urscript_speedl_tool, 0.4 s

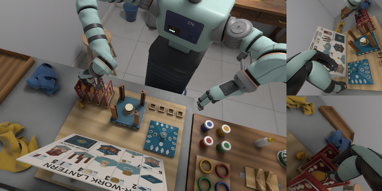R -212 626 407, -3 100 1, -97 -3 26, 3, tips 13 29 105, 18 45 106, 3 46 106. L 244 439 232, 0 100 0, 94 0 34, 39, tips 12 -14 105, 18 -65 106, 3 -65 106. Base. Camera 1543, 6 87 50, 100 -7 0

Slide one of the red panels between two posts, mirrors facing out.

speedl(in_tool([0.001, 0.000, -0.036, 0.00, 0.00, 0.00]), a=5) # right
rq_move(255) # right
set_thumb([0.000, 0.000, 0.000]) # right
set_index([-0.002, 0.001, 0.000]) # right
set_middle([0.000, 0.000, 0.000]) # right
speedl(in_tool([0.000, 0.000, 0.000, 0.00, 0.00, 0.00]), a=5) # left
rq_move(132) # left
set_thumb([0.000, 0.000, 0.000]) # left
set_index([0.000, 0.000, 0.000]) # left
set_middle([0.000, 0.000, 0.000]) # left
set_base([0.000, 0.000, 0.000])
